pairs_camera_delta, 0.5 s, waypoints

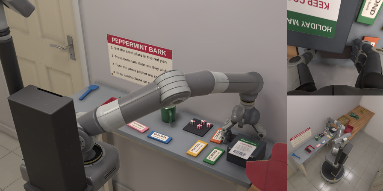R 422 189 1653, 4 86 51, -88 -22 42, 111, tips 0 -68 176, 30 66 178, 0 66 178, -30 66 178. Camera 1049, -5 -86 -51

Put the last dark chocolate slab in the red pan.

position x=+0 y=+2 z=+1 rotation rx=+0.1 ry=-0.2 rz=+0.3 grip=-24 thumb thumb_x=+0 thumb_y=+9 thumb_z=+1 index index_x=+0 index_y=-7 index_z=+0 middle middle_x=+0 middle_y=-9 middle_z=+0 ring ring_x=+0 ring_y=-9 ring_z=+0
